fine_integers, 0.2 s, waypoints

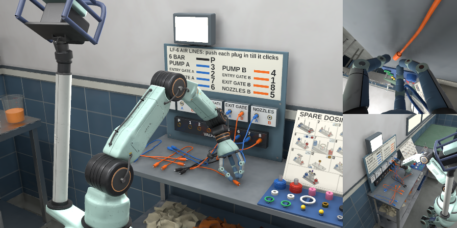R 508 -116 894, -13 -56 -82, 95 -32 6, 16, tips 0 -32 146, 6 3 146, -8 5 147. Base. Camera -728 -995 1677, 67 67 -32, 70 -71 -3
50816,-11588,89396,21808,15353,-6334,1613,0,-3221,14629,607,265,14563,-801,486,14707,0,0,0

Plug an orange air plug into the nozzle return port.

50818,-11589,88496,21806,15355,-6320,1476,0,-3228,14628,565,320,14478,-714,447,14632,9,4,1
